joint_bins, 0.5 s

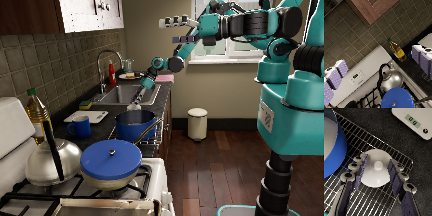R joints 4 59 142 20 58 145, 775 -154 114, 55 26 -79, 42 -91 0, 42. L joints 30 -5 134 84 44 69, 542 271 498, 97 -24 -7, -24 -87 -42, 116. Torso joints 361. Camera 481 997 527, 11 -93 -36, -99 -10 -4

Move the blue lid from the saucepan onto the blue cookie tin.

134 99 128 132 130 121 92 129 170 157 93 123 174 147 128
